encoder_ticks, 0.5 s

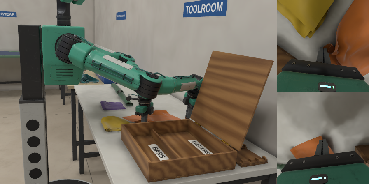R joints 67 34 -72 67 82 -83 -148, 710 -241 898, -4 21 -98, -3 -98 -20, 2. L joints 72 -20 -101 68 74 -81 44, 447 -262 864, 4 3 -100, 74 68 5, 2. Torso joints 703. Base. Camera 31 -1516 1378, 28 93 -24, 96 -28 4
2806,2430,1231,2811,2978,1107,359,2,2869,1824,899,2824,2885,1123,2546,2,703,0,0,2048

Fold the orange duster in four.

2831,2434,1231,2821,2974,1073,372,3,2922,1825,919,2888,2883,1071,2715,0,703,0,0,2048
